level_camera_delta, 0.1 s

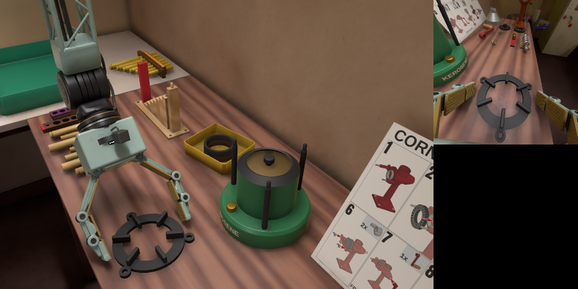R -141 597 517, 40 72 -57, -81 0 -58, 166. Camera 1397, 0 58 82, 100 0 0

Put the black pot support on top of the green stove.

R500500500500500500467
